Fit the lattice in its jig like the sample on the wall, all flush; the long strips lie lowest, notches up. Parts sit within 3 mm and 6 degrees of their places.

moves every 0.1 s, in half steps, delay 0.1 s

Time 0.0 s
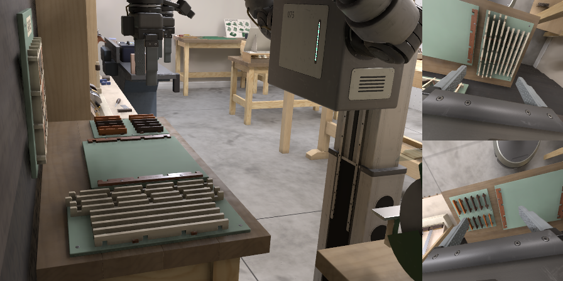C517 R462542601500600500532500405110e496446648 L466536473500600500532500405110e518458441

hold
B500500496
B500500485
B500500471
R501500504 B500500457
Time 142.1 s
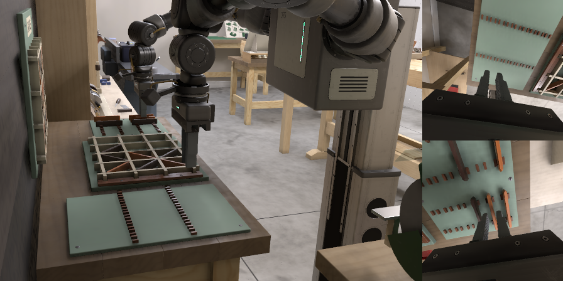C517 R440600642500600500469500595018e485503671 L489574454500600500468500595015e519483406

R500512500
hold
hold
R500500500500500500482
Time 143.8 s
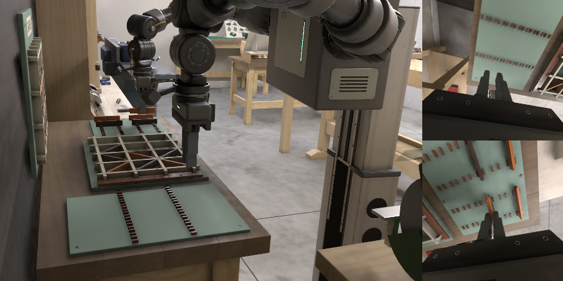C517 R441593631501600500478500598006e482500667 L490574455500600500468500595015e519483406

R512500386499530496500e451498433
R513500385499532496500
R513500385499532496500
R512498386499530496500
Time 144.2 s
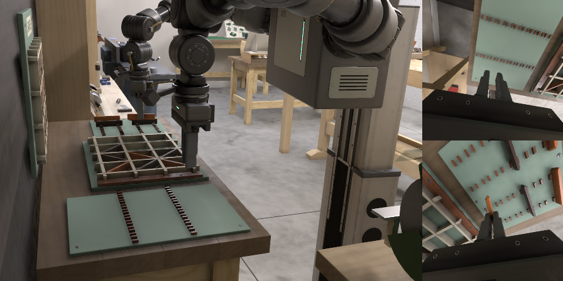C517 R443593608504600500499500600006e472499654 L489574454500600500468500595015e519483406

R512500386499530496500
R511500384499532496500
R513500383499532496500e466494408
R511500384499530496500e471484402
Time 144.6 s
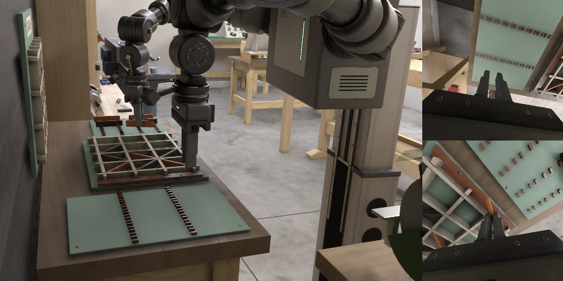C517 R445593585506600498520500598006e464501638 L489574454500600500468500595015e519483406

R510498388499530496500e476490407
R513502396499526496500e482506418
R511506411499522498500e487512429
R506512438
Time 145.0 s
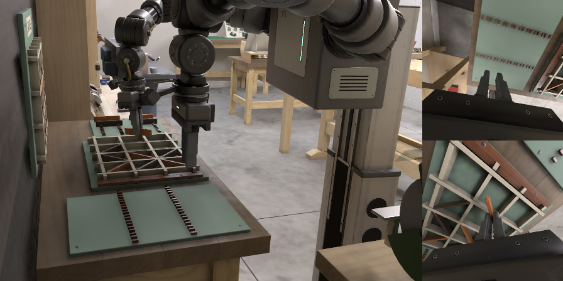C517 R447593563508600496540500592006e459500619 L489574454500600500468500595015e519483406

R502514460
R502512480498502501500
R502506493
hold
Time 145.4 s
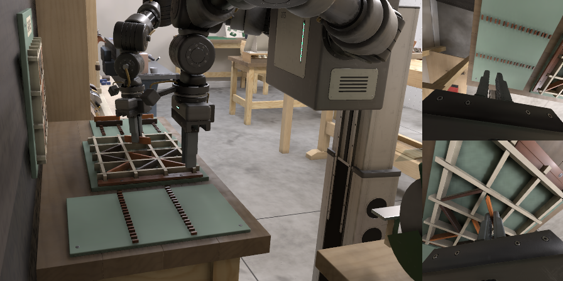C517 R448596553509600496545500589006e457503610 L489574454500600500468500595015e519483406

hold
hold
R498506501
R499514502500498500500
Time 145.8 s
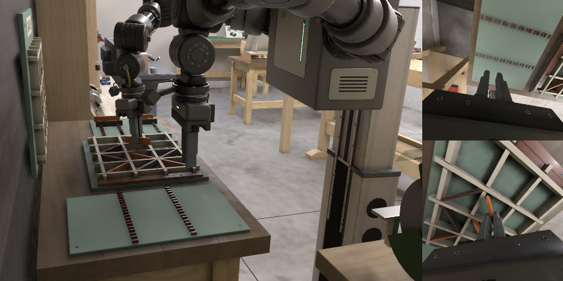C517 R448596553508600495545500589006e457503611 L489574454500600500468500595015e519483406

R499516502
R497514503
R498516501504500505500
R500520500505500509500
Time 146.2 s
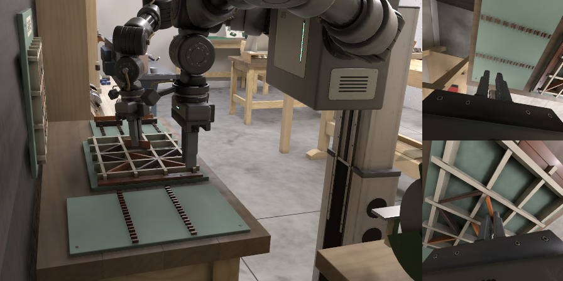C517 R448598554508600495544500590006e457505611 L489574454500600500468500595015e519483406

R502522499506500513500
R502520499505500511500
R500514500504500507500
hold
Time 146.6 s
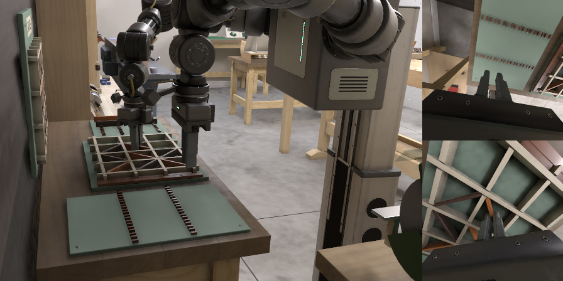C517 R448603554501600499544500590006e457507608 L489574454500600500468500595015e519483406

hold
hold
R501502502500500500512
hold
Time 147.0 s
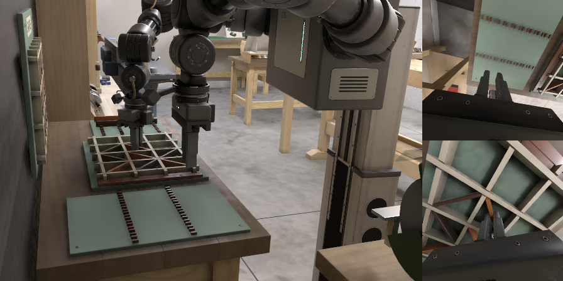C517 R448603554500600500544500590006e457507607 L489574454500600500468500595015e519483406

hold
hold
R500486500
R499462502
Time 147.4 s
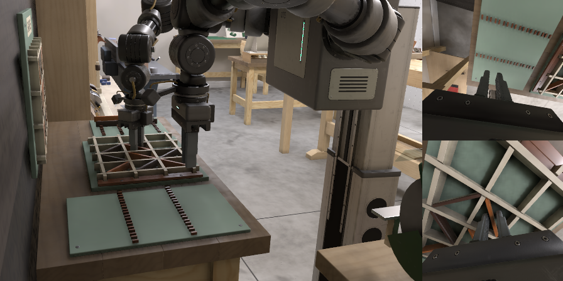C517 R448603554500600500544500590018e457507608 L489574454500600500468500595015e519483406

R497450526500494500500
R496458564500484500500
R494474598500474500500
R493488615500468500500e519476599
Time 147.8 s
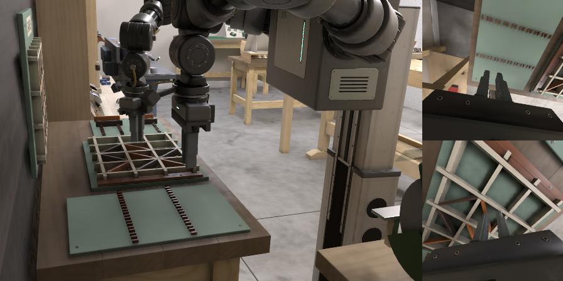C517 R447595561500600500538500593018e458502614 L489574454500600500468500595015e519483406

R492496617500466500500
R493500617500466500500
R493500615500466500500
R492500617502466499500
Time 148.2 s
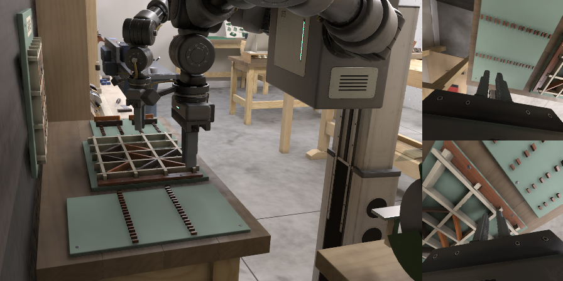C517 R446594585500600499516501599018e463498634 L489574454500600500468500595015e519483406

R492500619502466499500
R494500619500466500500e548492584
R493500617500466500500e548492575
R493500615500466500500e551492572
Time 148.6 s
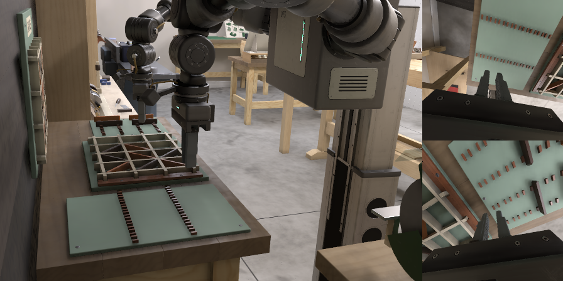C517 R444594608500600500492500600018e471497652 L489574455500600500468500595015e519483406

R491500609500466500500e549498565
R493506600500470500500
R495512579502478499500
R497520551
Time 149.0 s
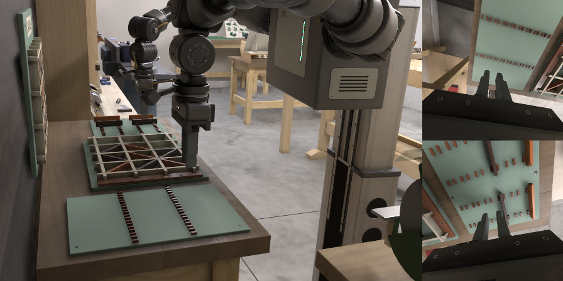C517 R443595629500600499471501596018e481497665 L489574454500600500468500595015e519483406

R497520526
R499512511
hold
hold
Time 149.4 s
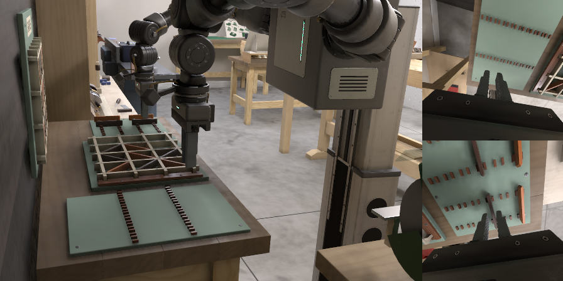C517 R442598635501600500469500595018e483499668 L489574454500600500468500595015e519483406

hold
R499518498
R499534498
R500532500
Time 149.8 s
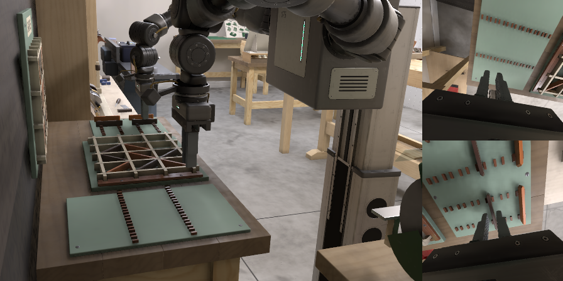C517 R442600634500600500469500595018e483500668 L489574454500600500468500595015e519483406

R498518501499498502500
R500506500
R502502499500500500500
hold
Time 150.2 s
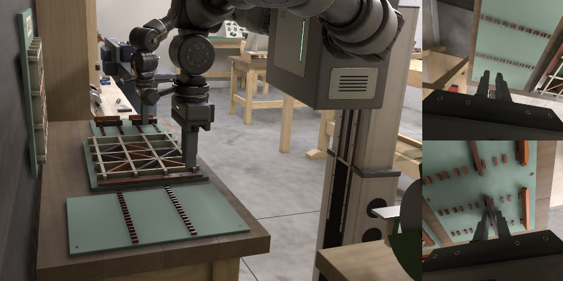C517 R442604634500600500468500595018e483502668 L489574454500600500468500595015e519483406

R500500500500500500482
R500500500
hold
hold
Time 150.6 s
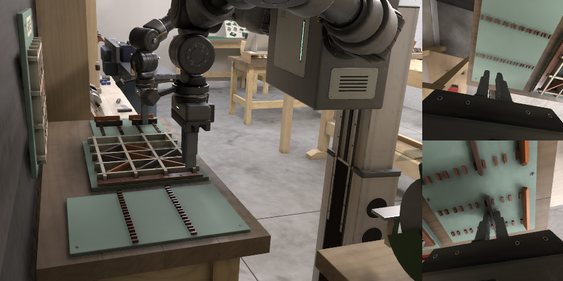C517 R442604634500600500468500595007e482502668 L489574454500600500468500595015e519483406

hold
hold
R500496500
R500474500
R502452493500502500500
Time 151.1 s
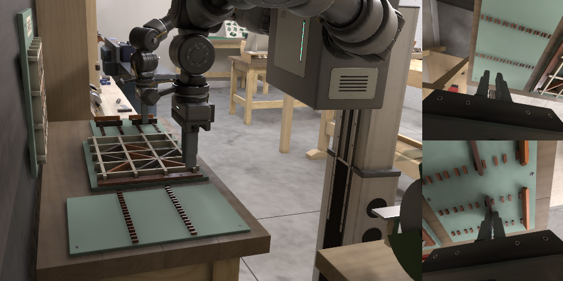C517 R442603634500600500468500595006e483502668 L489574454500600500468500595015e519483406

R512446465499510498500
R523454432501520496500
R529472408501528496500
R533488394501532496500
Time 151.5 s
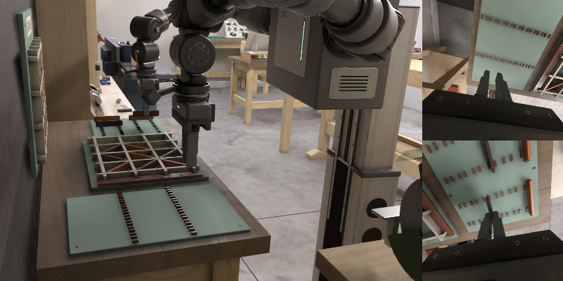C517 R445594626501600500477500597006e482498667 L490574455500600500468500595015e519483406

R536498389498536494500
R536500389498536494500
R536500391499536496500e455500432
R536500389499536496500e455500422
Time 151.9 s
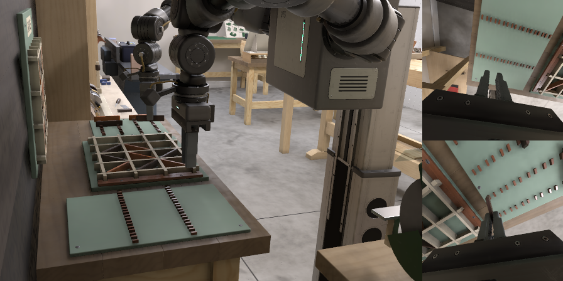C517 R452593604504600499500501600006e474498656 L489574454500600500468500595015e519483406

R537500388499536496500e457504421
R537502388498536494500e461506418
R534498390498536494500
R536502391498534494500
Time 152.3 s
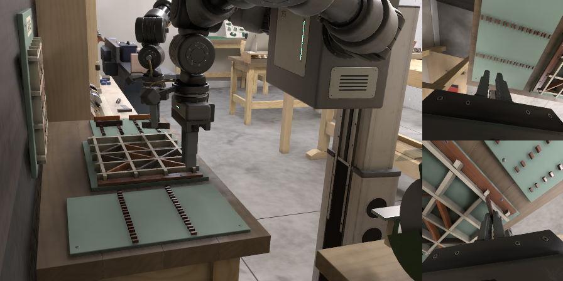C517 R459593582506600497525501597006e465498640 L489574454500600500468500595015e519483406

R533502400499530496500
R528504414499526498500
R519510438499516498500
R513514459
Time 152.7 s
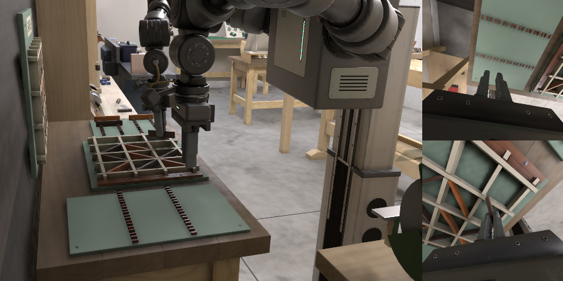C517 R465594563508600496543500590006e459501624 L489574454500600500468500595015e519483406

R505514482
R503506495
hold
hold
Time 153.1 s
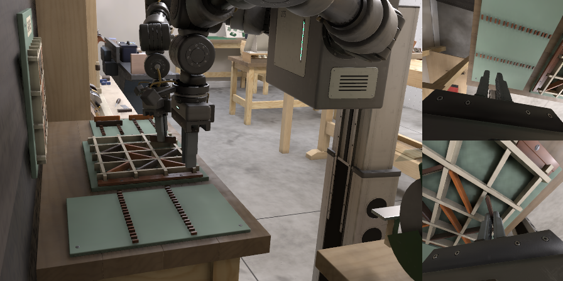C517 R466596559508600495544500590006e458503618 L489574454500600500468500595015e519483406

hold
R501506502
R499514502
R499516502500502500500
R497514503
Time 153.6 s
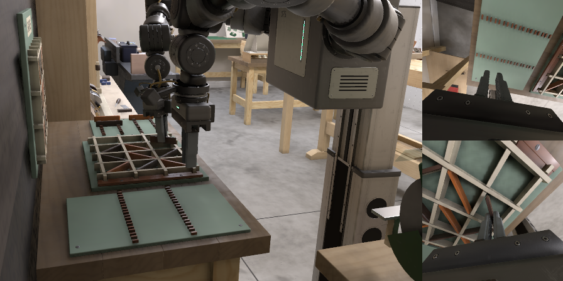C517 R466597560508600495544500590006e458504618 L489574454500600500468500595015e519483406

R499516502504500505500
R500520500505500511500
R502522499506500513500
R500520500505500511500
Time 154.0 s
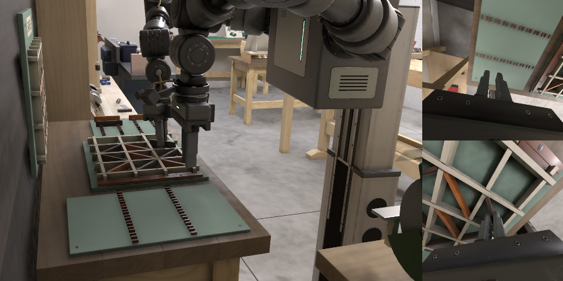C517 R466600560505600497545500589006e458506617 L489574454500600500468500595015e519483406

R500512500
hold
R500502500
hold
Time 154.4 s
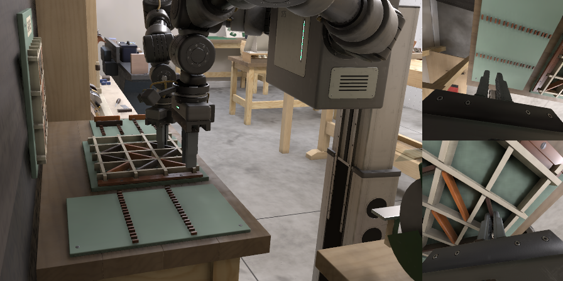C517 R466603560500600500545500589006e458507614 L489574454500600500468500595015e519483406

hold
R500502500500500500512
hold
hold
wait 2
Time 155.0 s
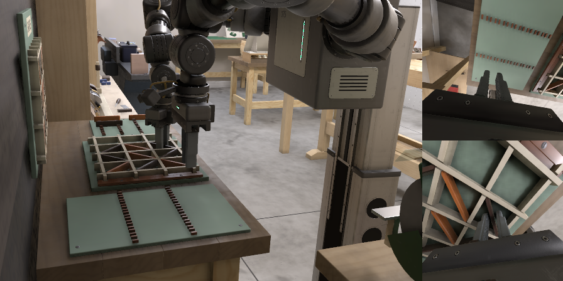C517 R466603560500600500545500589018e458508614 L489574454500600500468500595015e519483406

hold
R501486502
R499464504e502468506
R485452521500496500500e505456524
R464458548500488500500e510462555
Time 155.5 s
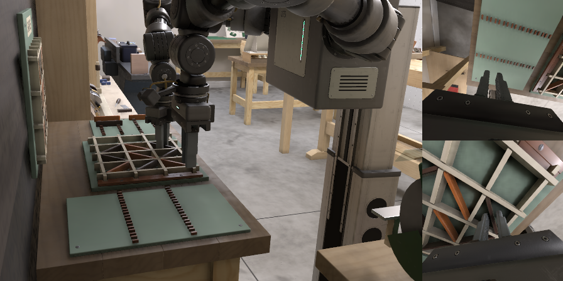C517 R466600560500600500545500589018e458505614 L489574454500600500468500595015e519483406

R447474574500480500500e515474579
R439490587500476500500e519484584
R433496591500474500500
R434500593500474500500
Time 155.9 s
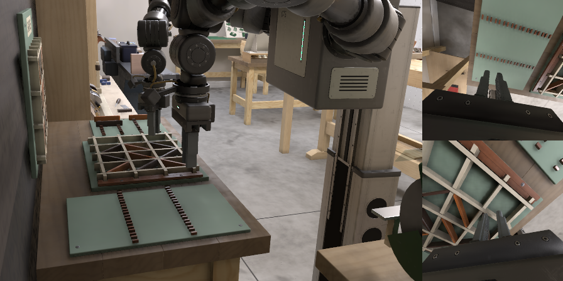C517 R457594572500600500534500594018e460499627 L489574454500600500468500595015e519483406

R433500591500474500500
R435500590500472500500
R433500591501472502500
R432500594501472502500e520490540
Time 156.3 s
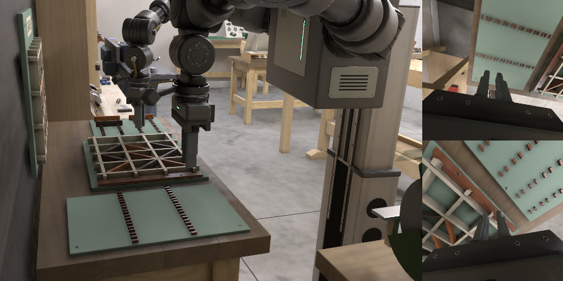C517 R444594591501600499516500599018e465499641 L489574454500600500468500595015e519483406

R434500593502474499500
R433498591500472500500
R433498591501472502500
R433500591501472502500
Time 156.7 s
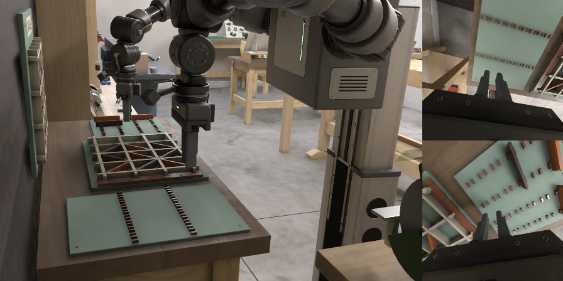C517 R430594609501600500498500600018e469497648 L489574454500600500468500595015e519483406

R434500593502474501500e501512504
R433500591500474500500
R438502586500474500500
R443504576501478502500e485522477
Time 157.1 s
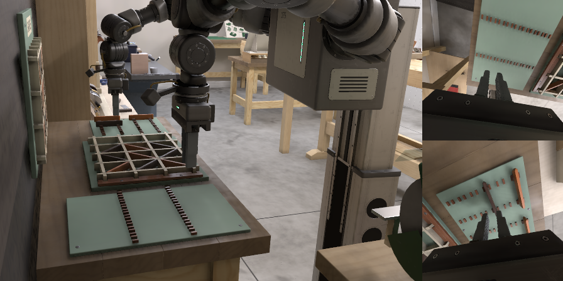C517 R417594627501600500480501598018e469499648 L489574454500600500468500595015e519483406

R457512557502484501500e482530474
R472522538
R485522521
R494510508
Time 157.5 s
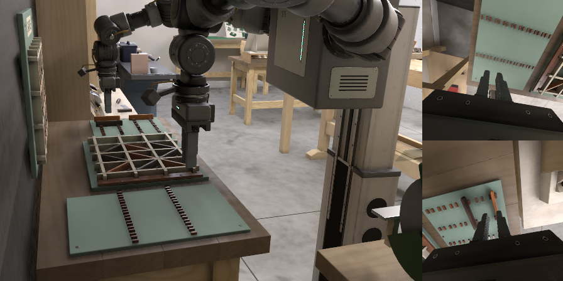C517 R408597640501600500469500595018e466505643 L489575455500600500468500595015e519483406

hold
hold
hold
R498518499
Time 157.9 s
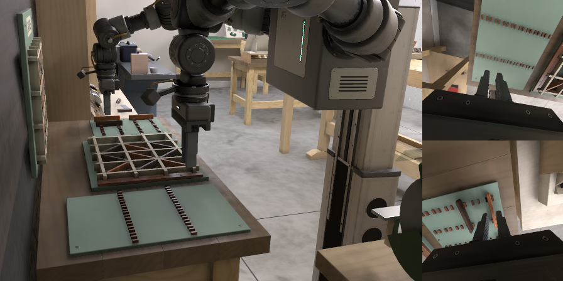C517 R408598641501600500469500595018e465506642 L489574454500600500468500595015e519483406

R498534499e499532498
R500534500e499532498 Le500498500
R501518502498500501500
R498504501
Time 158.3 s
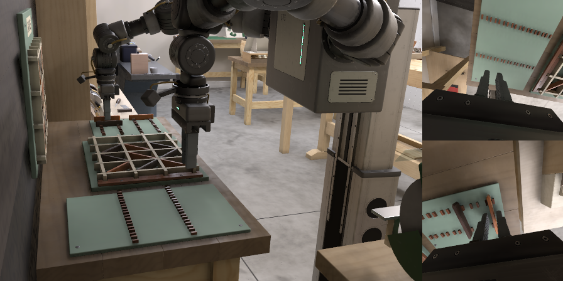C517 R407603641501600500469500595018e465511641 L489575454500600500468500595015e519484406

hold
hold
R500498500501500502482
hold
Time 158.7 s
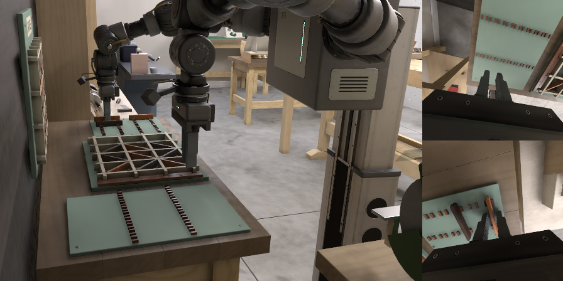C517 R407604641500600499468501595018e465511641 L489574454500600500468500595015e519483406

R500498500500500500500
hold
hold
hold
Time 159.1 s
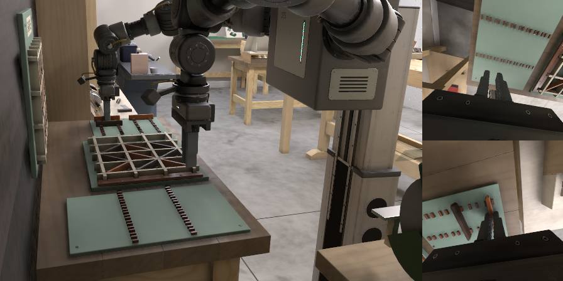C517 R407604641500600499468500595006e465511641 L489574455500600500468500595015e519483406

R501496502
R502476501
R503454495
R509444466499510498500
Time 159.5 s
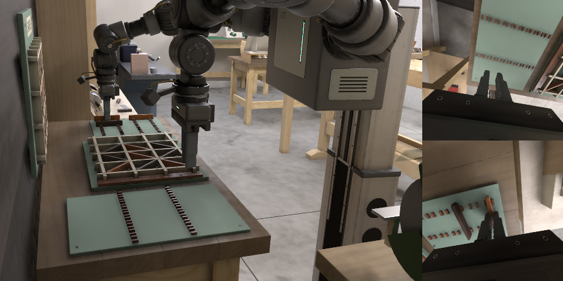C517 R407602641500600500468500595006e465510642 L489574454500600500468500595015e519483406

R515452433501520498500
R522472406501528496500
R527488394500532494500
R527498389498534494500e487494471
